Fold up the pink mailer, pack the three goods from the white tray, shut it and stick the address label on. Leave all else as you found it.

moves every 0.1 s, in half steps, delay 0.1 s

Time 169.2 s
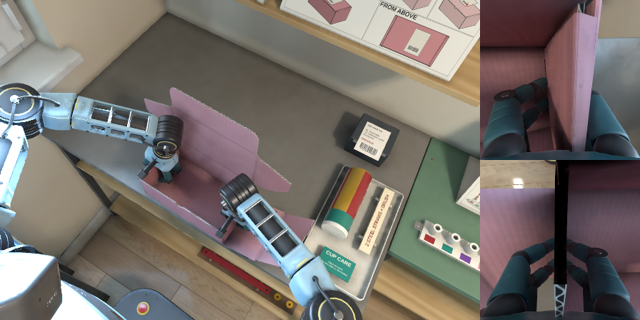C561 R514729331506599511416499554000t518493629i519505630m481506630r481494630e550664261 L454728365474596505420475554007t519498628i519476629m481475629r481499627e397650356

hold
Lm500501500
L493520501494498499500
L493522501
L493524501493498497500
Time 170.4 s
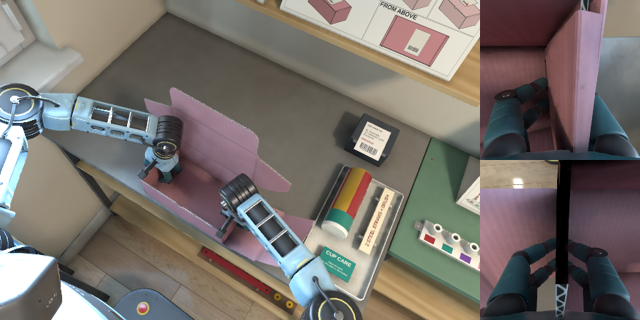C561 R514729331506599511416499554000t518493629i519505630m481506630r481494630e550664261 L454728365474596505420476554005t519498630i519477629m481476629r481499628e397650356

R500492500497498501500t500505498i500491496m500490496r500510496 L490502502502498512500t500490494i500511497m500510498r500488493
R498468499489498506500t500499500i500501500m500501500r500499500 L491500501i500512497r500488493
R496440498480498511500t500497500i500503500m500503500r500497500 L493500501499500506500
R493410495482498512500t500495500i500504500m500505500r500495500
R493392491t500481501i500520500m500519500r500481500
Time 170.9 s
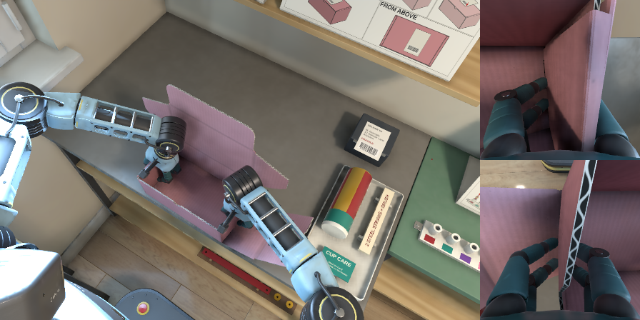C561 R514723331502600504416500554002t518490630i519508630m481509631r481491630e549663262 L453728366470595506421471554005t519497629i519476630m481476629r481498628e398649356

R495384487t500470501i500530500m500530500r500470500
R501384483t500471501i500531500m500530500r500470500
R522392475t500482500i500521500r500479500
R544404464
R564424452501500503500i500505500
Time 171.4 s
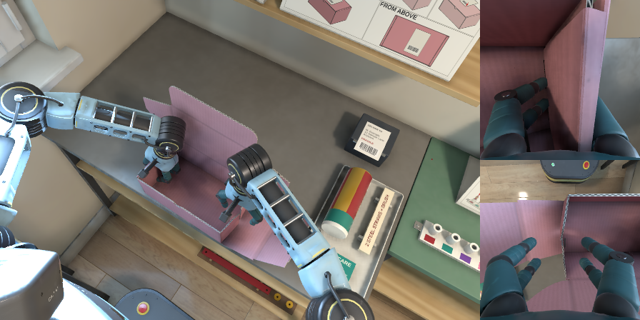C561 R515700328500600501415499553067t518457631i519541631m481541631r481459631e550654261 L453728366470595506421471554005t519497629i519476630m481476629r481498628e398649356

R576442441502500505500m500502500
R584464432504500511500
R589480425507500514500
R592490422508500517500
R591496420510500517500
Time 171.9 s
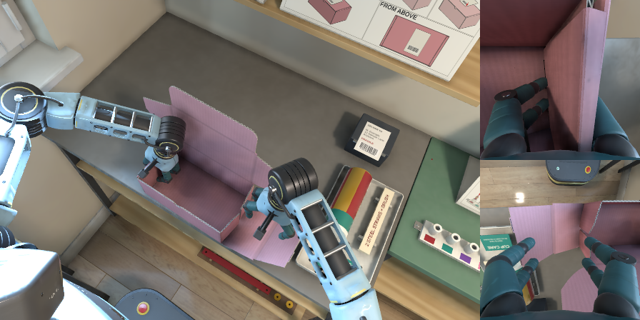C561 R531691316493600504416492553071t518456631i519543631m481544631r481456631e558651245 L453728366470595506421471554005t519497629i519476630m481476629r481498628e398649356

R589508421509500515500
R585520424508500512500
R582538426507500509500
R579548427505500509500
R577556429503500508500
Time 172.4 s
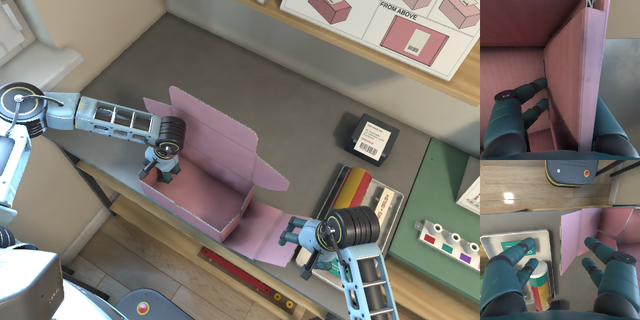C561 R549694301483598511417480552071t518456631i519543631m481544631r481456631e562655222 L453728365470595506421471554005t519497629i519476630m481476629r481498628e398649356

R571554431504500506500
R550540450
hold
R508508491500500500500
hold
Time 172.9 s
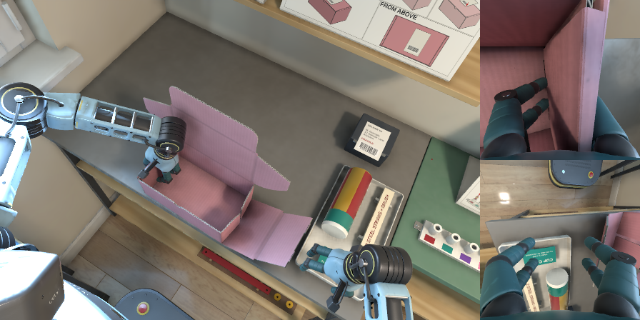C561 R561703290479597513418475551071t518456631i519543631m481544631r481456631e561657208 L453728365469595506421471554005t519497629i519476630m481476629r481498628e398650356

R498500499
hold
hold
hold
R496498500
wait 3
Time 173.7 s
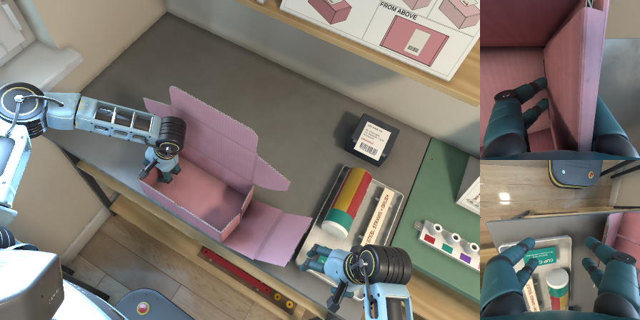C561 R560703290479597513418476551071t518456631i519543631m481544631r481456631e561658208 L453728365469595506421471554005t519497629i519476630m481476629r481498628e398649356

R494534504497500497500
R487570510495500491500e504510517
R478590515493500491500e504514521
R467586521495500491500e504516526
R447558532e506512537
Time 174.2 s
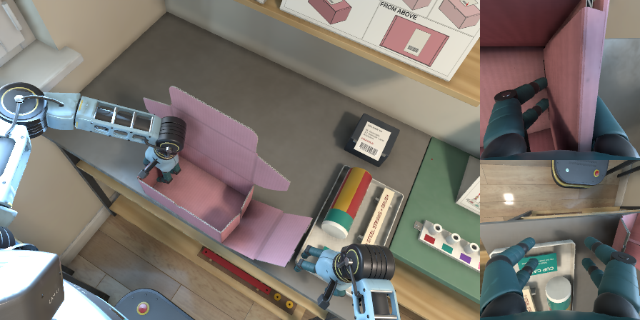C561 R559714292483598510417480552071t518456631i519543631m481544631r481456631e561659210 L453728365469595506421471554005t519497629i519476630m481476629r481498628e398650356

R426528544502500501500
R415498555507500509500
R413482560514500519500
R423470563518500525500
R433460565519500528500
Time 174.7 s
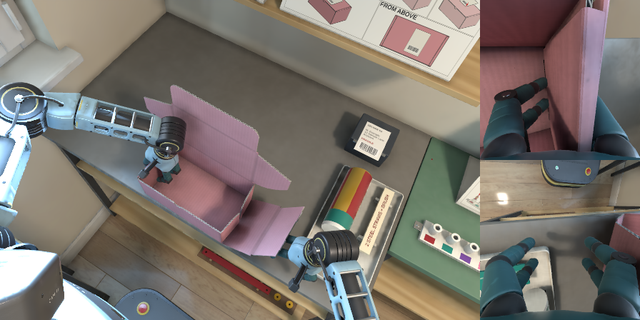C561 R544717302478597513418475551071t518456631i519544631m481544631r481456631e562661218 L453728365470595506421471554005t519497629i519476630m481476629r481498628e398650356

R436450568515500522500
R435446570
R427450573506500507500
R422460571506500507500
R418474569508500512500
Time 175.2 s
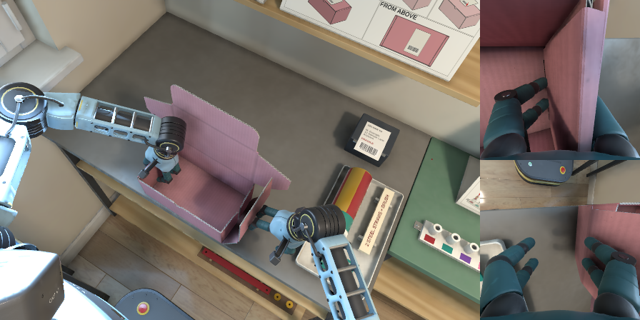C561 R530708317467592520422462549071t518456631i519543631m481543631r481456631e562661229 L453728365469595506421471554005t519497629i519476630m481476629r481498628e398650356

R419484565512500518500m500501500
R423498556515500522500i500501500
R431506544512500523500
R435510535502500512500
R440510528490500498500m500503500
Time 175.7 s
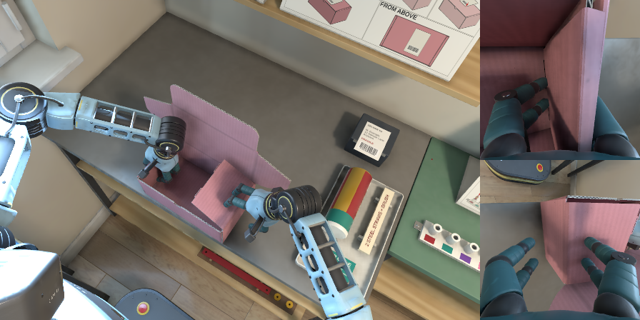C561 R514706329456586526427449546072t518456631i519544631m481543631r481456631e559664240 L453728365469595506421471554005t519497629i519476630m481476629r481498628e398649356

R448514524479500484500e474482576
R460518517472498475500t500505500i500495500m500495500r500505500e468470584
R475530509468496469500e462474582 Le507496499
R489542500467496466500t500505500i500495500
R500552496470496469500t500505500i500495500m500499500r500505500
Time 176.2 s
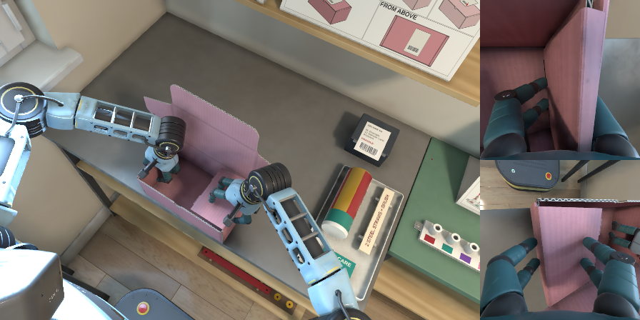C561 R506710332467594511421466552064t518460631i519540631m481540631r481459631e554661254 L453728365470595506421471554005t519497629i519476630m481476629r481498628e398649356

R504560495475498472500t500499500i500495500r500499500
R510558491482498477500t500498500i500495500
R516552487485498478500i500495500
R520542485483496473500t500505499i500493499m500492500r500508499
R522530485480496470500t500508499i500492499m500490500r500511499
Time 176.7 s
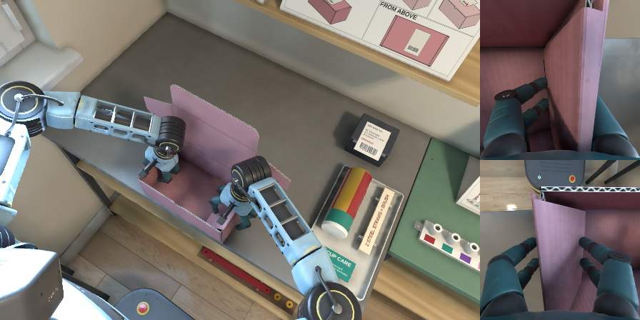C561 R508722331485599495416490554059t518460631i519535631m481540631r481460631e548661264 L453728365470595506421471554005t519497629i519476630m481476629r481498628e398649356

R516518489485496474500i500493499
Rt500507500i500491499m500491499r500509499
Rm500492499
R504502495t500504500i500491499m500492499r500506499
Rt500508499i500487498m500488498r500510499
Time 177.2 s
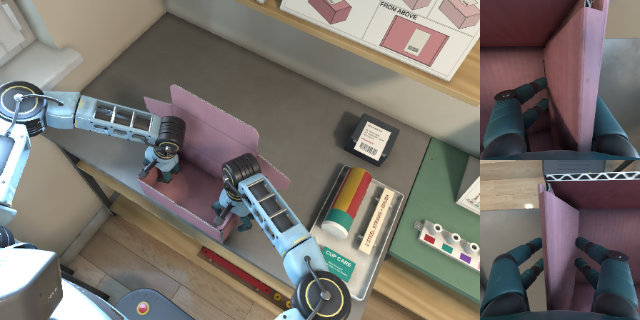C561 R510725329498599487415505552042t518471630i519529630m481531630r481473630e545660268 L453728365470595506421472554005t519497629i519476630m481476629r481498628e398649356

Rt500508499i500486498m500486498r500510499
Rt500509499i500484497m500485497r500511498
Rt500508498i500483496m500484496r500510497 Lt500492496i500513496m500511497
Rt500508498i500482495m500483495r500510497
Rt500507498i500482494m500484495r500510497
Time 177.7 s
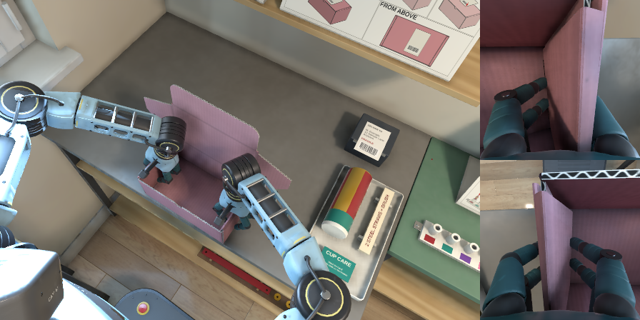C561 R510725329498599487415505552021t518483629i519520630m481521630r481485628e545660268 L453728365470595506421472554005t519497629i519475630m481476629r481498628e399649356

Rt500505499i500483494m500485495r500510497
Rt500505499i500484494m500486495r500510496
Ri500483493m500486494r500511496
Rt500505499i500483493m500485494r500512496
Rt500505498i500482492m500484493r500512495
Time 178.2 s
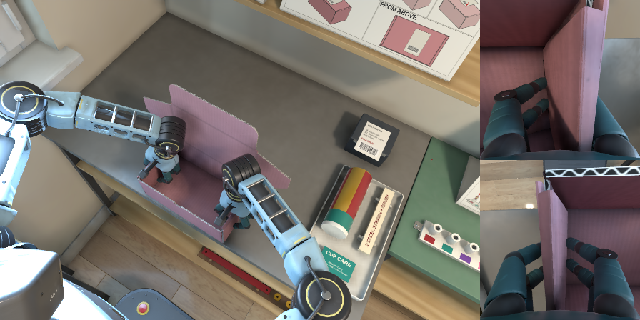C561 R511725329498599487415506553011t518487628i519515629m481516629r481488627e545660268 L453728365470595506421472554005t519497630i519475629m481476629r481498628e398649356

Rt500505498i500482492m500484493r500513495
R502498496497498497500t500506498i500481491m500484493r500514494
R504498495495498491500t500506497i500481490m500484492r500515493
R507498494490498487500t500506497i500481490m500483492r500515493
R509498493489498484500t500506497i500480489m500483491r500515493
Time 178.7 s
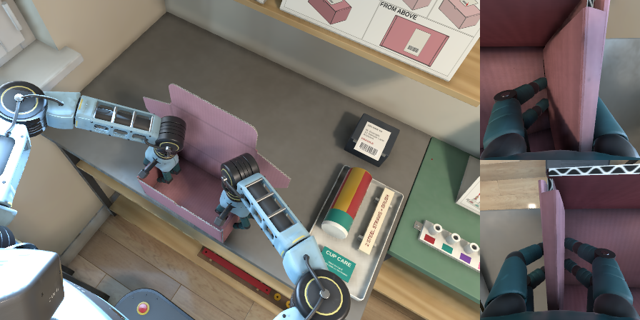C561 R511725329501599485415509552005t518490626i519512629m481512628r481491626e544660269 L453728365470595506421472554005t519497630i519475629m481476629r481498628e398649356

R510498491488496482500i500479488m500482490r500514493
R511498490486496481500t500506497i500478487m500481489r500515492
R511498490489498484500i500477486m500479488r500516491
Rt500507497i500475485r500517491 Li500516496
Rm500477487r500518490 Lt500494496r500491494
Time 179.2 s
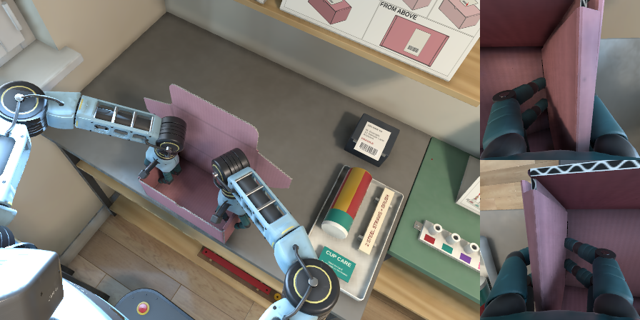C561 R512725328512597478416522550005t518491626i519512628m481512628r481492626e540658273 L454728365470595506421472555005t519495629i519474629m481474629r481497627e399649356

Rt500508496i500473484r500519489 Li500516496
Rm500476486
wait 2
R503508497504500506500t500506498i500476487m500479489r500516492
R498514499507500514500t500502499i500481490m500485492r500511495
R497518501509502515500t500500501i500485493m500489495r500507497
R496520498506500511500t500498501i500488495m500492497r500504499 L493500501501498503500m500513497
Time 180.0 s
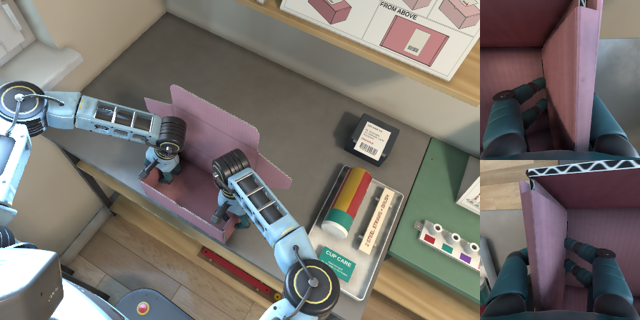C561 R512725328510597480416519550005t518491626i519512628m481512628r481492626e541659272 L454728365470595506421472555005t519496629i519474629m481475629r481497627e399649356

R498520499504500506500t500498501i500491496m500494498r500503499 Li500516496
R499524497t500498500i500494497m500497499r500503499
R502522496t500499500i500497499m500500501r500503499
Rt500499500i500499500m500501501r500503499
Rm500501501r500503499
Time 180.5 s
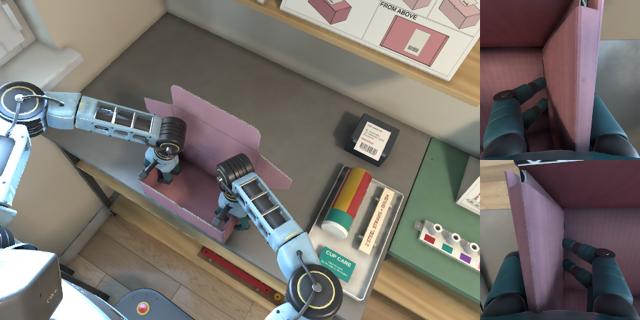C561 R511728329506598483415514551007t518487628i519510627m481511627r481489628e542661271 L453728365469595506421471554005t519496629i519475629m481475629r481497628e399649356

Rt500499500i500497499m500499499r500502499
Rt500503500i500493498m500494498r500506498
hold
Ri500493499m500495499r500506499
hold
R504512495
R504514495502502505500
R504516495
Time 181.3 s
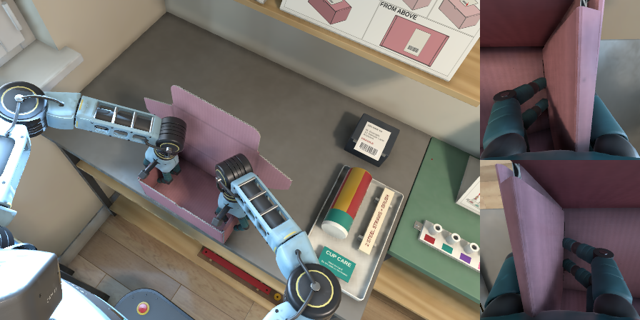C561 R511729329506598483415514551006t518488628i519510628m481511628r481489629e542661271 L453728365469595506421471554005t519496629i519475629m481475629r481497628e399649356

hold
Ri500495498 L497502503
R504516495500500504500
hold
Rm500497499
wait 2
R504514495496500498500
R504514495492500492500
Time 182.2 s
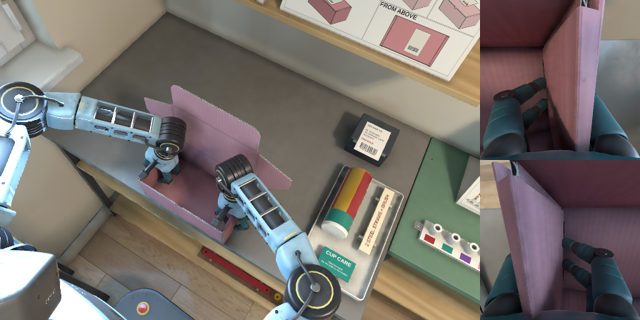C561 R511729329506598483415514551005t518488628i519509628m481510628r481488629e542661271 L453728365469595506421471554005t519496629i519475629m481475629r481497628e399649356

hold
R502512496495500496500i500494498r500505498
R502512496t500501500m500495498r500504498
hold
Ri500493498
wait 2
R504504495499498502500
R504496495501498507500
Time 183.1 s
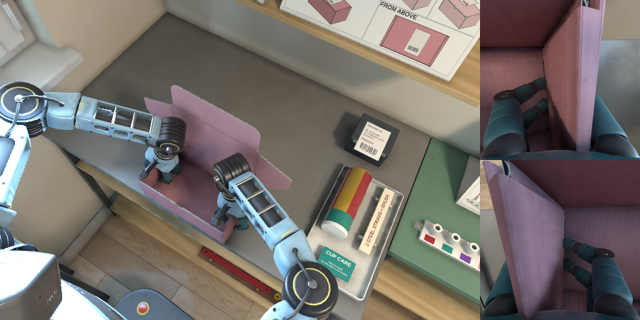C561 R511729329509598481416517551006t518488629i519510628m481511628r481489628e541661272 L453728365469595506421471554005t519496629i519475629m481475629r481497628e399649356

R506488496504498511500r500504499
R506482496506500511500
R506488496507500509500
R506498496m500497499
R506506496r500507497
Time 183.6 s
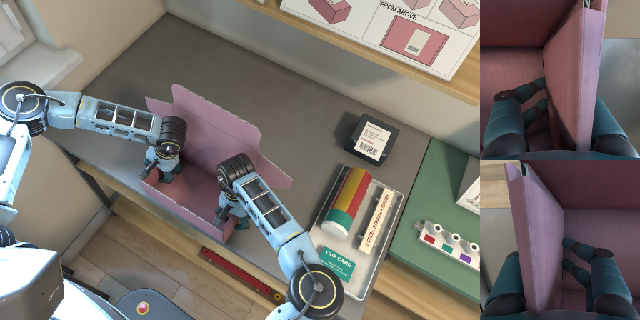C561 R511728329505598483414513550006t518487629i519510629m481510628r481487629e543661270 L454728365470595506421472554005t519496629i519475629m481475629r481497627e399649356

R506512496
R506514496
R506516496
R506516496t500502499
R506516496
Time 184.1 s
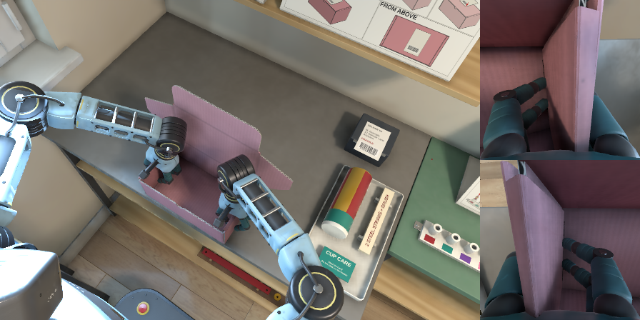C561 R511729329505599484414512550006t518488629i519510629m481510628r481488629e543661270 L454728365469595506421471554005t519496629i519475630m481475629r481497627e399649356

hold
Lt500494497i500515496m500513497r500491495
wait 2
R506518496 Li500516495
R506520496501502507500
hold
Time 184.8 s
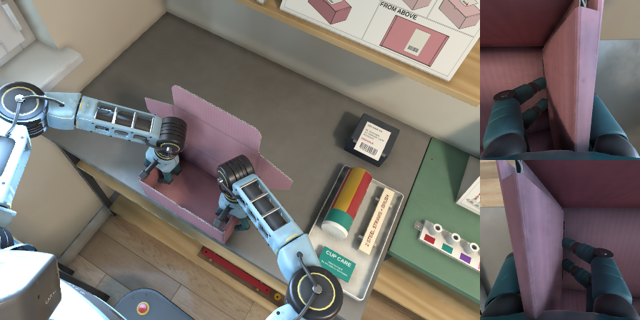C561 R511729329505599484414512550006t519488629i519509628m481509628r481488629e542661270 L454728365469595506421471554005t519496629i519474630m481475629r481497628e399649356

Ri500495498
R507520494
hold
hold
R504510495502502510500
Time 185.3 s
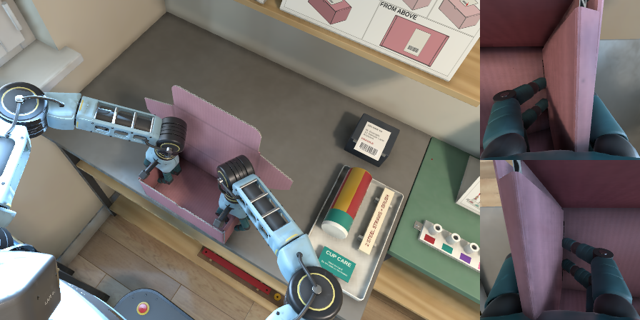C561 R511729329505599484414512550006t519487629i519509628m481509628r481488629e542661270 L454728365469595506421471554005t519496629i519474629m481475629r481497628e399649356

R503500497504502511500
R503490497505502513500
R503484499505504513500
R503482499505504513500
Lm500512497
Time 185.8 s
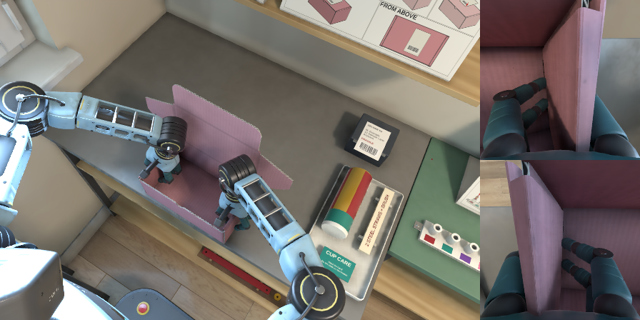C561 R511728329503599485414510550007t519486629i519509628m481509628r481486630e543661270 L454728365469595506421471554005t519496629i519475629m481475629r481497628e399649356

Rm500499500
Rr500510496
Ri500496499
hold
hold
R503502497505502504500t500506499i500493498m500496499r500511496
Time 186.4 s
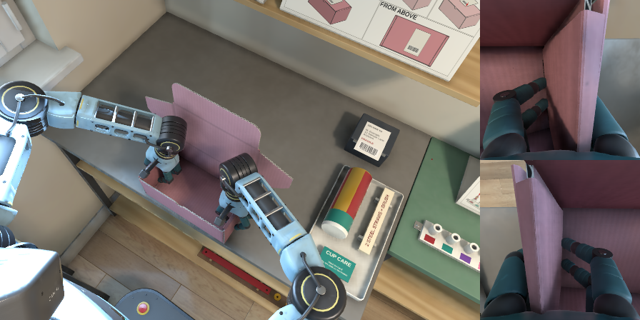C561 R511727329502599485414509550007t519486629i519509629m481509628r481486630e543661270 L454728365469595505421472554005t519496629i519475629m481475629r481497628e399649356

R502510496502502501500i500491496r500509496
R501514498500502500500t500504499m500494498r500508497
R501518498
R501522498
R502526496
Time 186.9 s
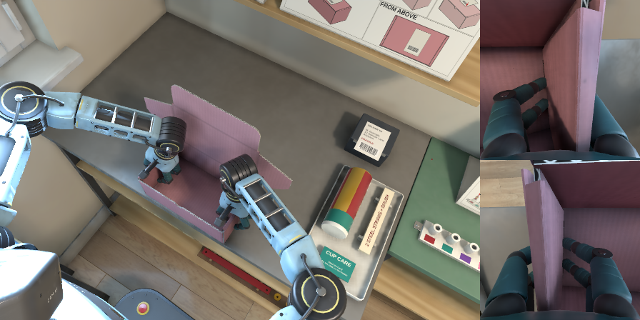C561 R511727329502599485414509551005t519488629i519509629m481510628r481488629e543661269 L453728365469595506421471554005t519496629i519475629m481475629r481497628e399649356

R502526496i500492497
Ri500493497m500496498
hold
hold
hold
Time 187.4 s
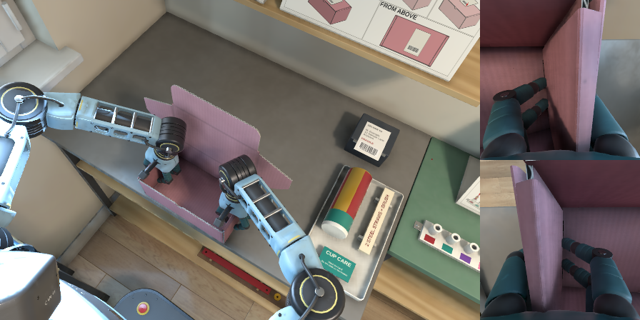C561 R511728329503599486414510551005t519488629i519508628m481509628r481488629e543661270 L453728365469595506421471554005t519496629i519475629m481475629r481497628e399649356

hold
hold
hold
hold
hold
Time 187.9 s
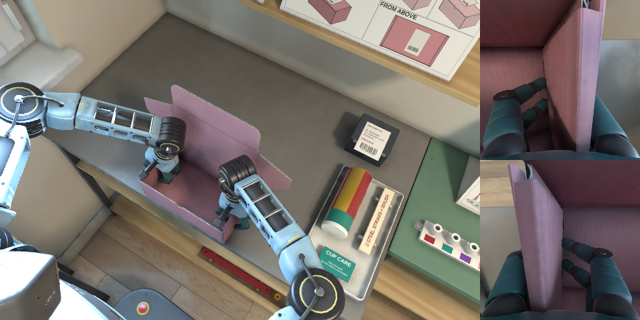C561 R511728329503599486414510551005t519488629i519508628m481509628r481488629e543661270 L453728365469595506421471554005t519496629i519475629m481475629r481497628e399649356

R504526495499500506500
R504528495
hold
R504528495
hold
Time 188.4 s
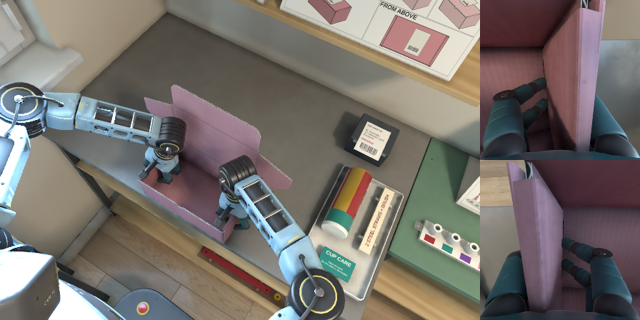C561 R511728329502599486414509550005t519488629i519508628m481509628r481487629e543662270 L453728365470595506421471554005t519496629i519475629m481475629r481497628e399649356

hold
hold
R504518495t500509497i500487495m500490496r500515494 L497500501497498497500t500492495i500519494m500516496r500487492
R504508495t500511495i500484492m500487494r500519491 L498500499494496493500t500491495i500520494m500517495r500486491
R503500497i500483492m500486494 L507500494492500492500m500517495
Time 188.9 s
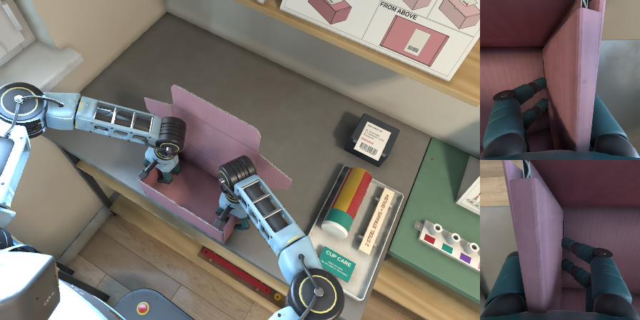C561 R511729329503599486414509550004t519488629i519508628m481508627r481487629e543662270 L453728365470595506420472554005t519496629i519475629m481475629r481497628e399649356

R502492494t500511495r500519491 L517498492495506496500t500491494
R508492482501506507500 L517498490i500518494r500485490
R508492471502510505500m500487493 L513498490497504497500t500489493m500514496r500484489
R506494472
hold
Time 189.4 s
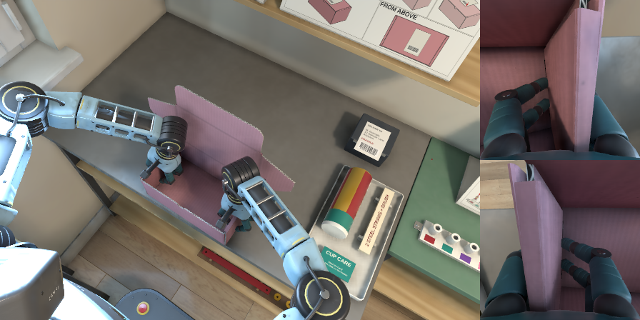C561 R512728327501599486415509552004t519488629i519508629m481507628r481487630e545661267 L456728364472596504421475556004t519498630i519477629m481477629r481499628e399649356

hold
hold
hold
B503500500
B513500500
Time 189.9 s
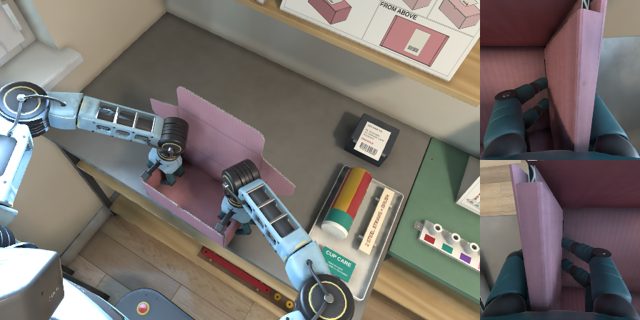C561 R512727326502599485416509553004t519488629i519508629m481508628r481488630e546661266 L456728363472596504422475557004t519497630i519477629m481477629r481498628e400649356

B526500500
B536500500
B540500500
B538500499
B531500499
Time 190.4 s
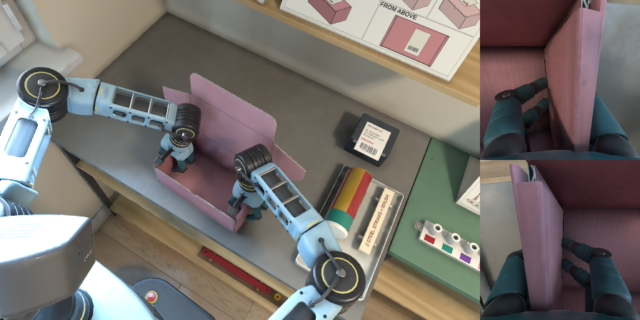C561 R521728338501599485416509553004t519488629i519508629m481508628r481488630e554661279 L465728376472596504422475557004t519497630i519477629m481477629r481498628e408649368

B519500500
hold
hold
hold
hold
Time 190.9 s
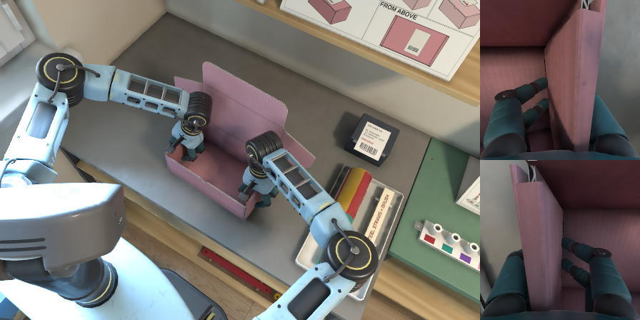C561 R525727345502599485416509554004t519488629i519508629m481508628r481488630e559661286 L469728383472596505422475557004t519497630i519477629m481477629r481498628e412649375

hold
hold
hold
hold
hold
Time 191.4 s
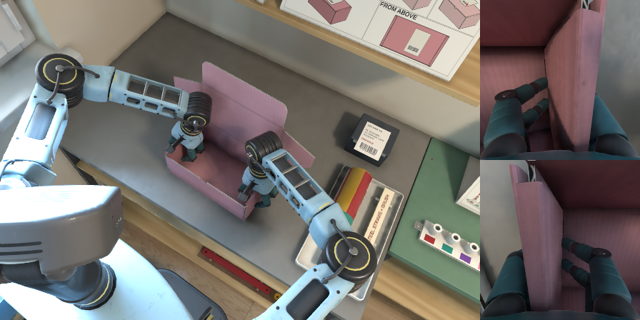C561 R525727345501599485416509554004t519488629i519508629m481508628r481488630e559661286 L469728383472596504422475557004t519497630i519477629m481477629r481498628e412649375

hold
R499500497500500500500 L499498497500500500500
hold
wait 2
R501498498t500514493i500478487m500481489r500524486 Lt500492496i500512497m500511497r500489493
Rt500518491i500473482m500476484r500530481 Lt500498499i500503499m500503499r500497498
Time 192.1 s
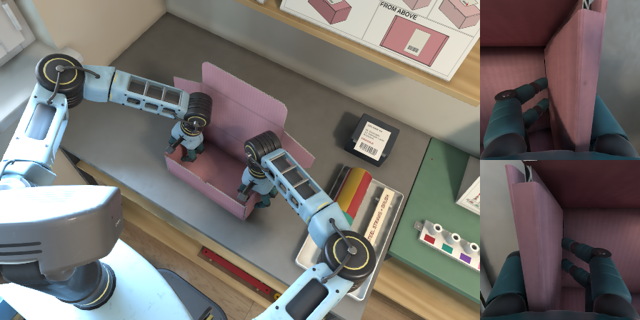C561 R525727345502599485416510553004t519488629i519508629m481508628r481488630e559661286 L469728383472596505422474557005t519498630i519477629m481477629r481498628e413649375

Rt500519490i500472481m500475483r500531480 Lt500501500i500499500m500499500r500501500
Lt500503500i500497500m500497500r500503500
Lt500507500i500495500m500495500r500506500
Lt500522500i500485501m500485501r500523501
L498500499t500522500m500485501r500521502
Lt500516501i500492501m500484501r500516502
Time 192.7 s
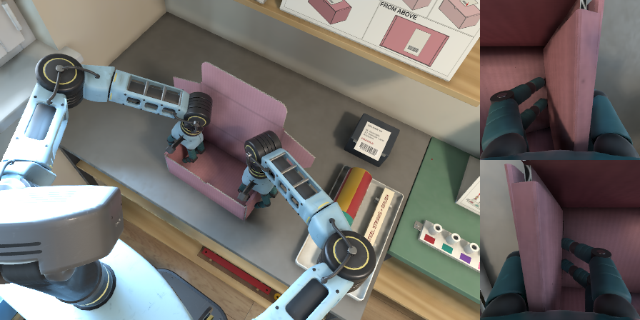C561 R525727345502599485416510553003t519488629i519507628m481507628r481488630e559661286 L469727383472596505422474557029t519512630i519467630m481471630r481511629e413649375

Li500501500m500485501
Li500506500m500485501
Li500509500m500484501
Li500510501m500484501
Li500510500m500484500r500501500
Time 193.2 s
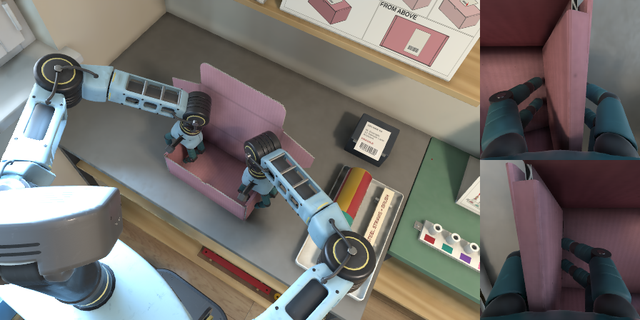C561 R525727345503599485416511553003t518488629i519507628m481507627r481488630e559661286 L469727383473596505422475557038t519523631i519468631m481464631r481522631e412649375

Li500507500m500484500
Li500505500m500484500
Li500505500
Li500505500m500484500
Li500506499
hold
Li500506499
Li500507498
hold
Li500508498
hold
Li500508498
Li500509498m500485499
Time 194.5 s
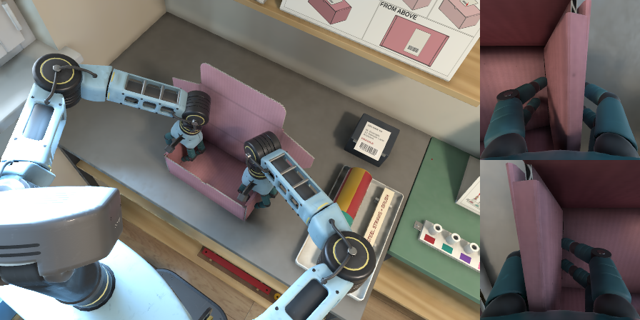C561 R525727345503599485416511553003t518488629i519507628m481507628r481488630e559661286 L469727383474596504421476556031t519523631i519476631m481461631r481523631e412649375

hold
hold
Li500510497
hold
hold
Li500510497
hold
Li500511497
hold
hold
hold
Li500512497
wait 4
Li500513496
hold
hold
Lm500484498
Li500513496
hold
Li500513496
L498506499
Lt500510500i500503498m500476498r500510500
L499502497496500498500t500522500i500489500m500462493r500522500
L502498496494498493500t500521500i500484500m500459492r500521500
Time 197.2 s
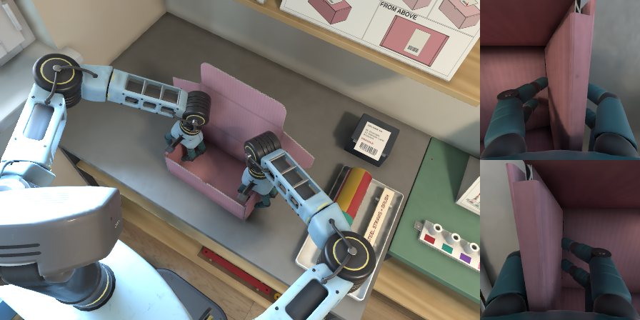C561 R525727345503599485416510553003t518488629i519507628m481507627r481488630e559661286 L470727383474596504421476556032t519525631i519476631m481457630r481524631e412649375

L504496495491498490500i500482500m500462490r500515500
L507494494490496489500i500486500m500479491
L508492492488496486500i500491500m500508503
L509492489486496481500m500521508
L512494488485498478500m500526508
